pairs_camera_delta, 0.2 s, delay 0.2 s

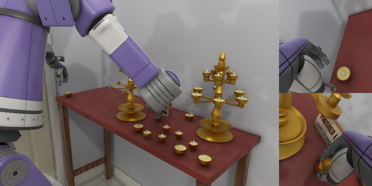R 90 103 1065, -1 96 29, 21 -28 94, 17, tips 16 30 124, 24 63 125, 5 61 125, -10 41 59. L -458 -66 1372, 0 94 33, -13 33 -94, 46, tips 15 -16 125, 24 -78 125, 6 -77 125, -10 -40 66. Base. Camera 431, 1 -96 -29

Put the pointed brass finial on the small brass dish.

R: position x=+0 y=-9 z=-3 grip=-15 thumb thumb_x=+2 thumb_y=+29 thumb_z=-12 index index_x=-2 index_y=-14 index_z=-5 middle middle_x=+0 middle_y=-14 middle_z=-6 ring ring_x=+0 ring_y=+1 ring_z=-2 | L: position x=+0 y=+0 z=+0 thumb thumb_x=+0 thumb_y=+0 thumb_z=+0 index index_x=+0 index_y=+0 index_z=+0 middle middle_x=+0 middle_y=+0 middle_z=+0 ring ring_x=+0 ring_y=+0 ring_z=-1
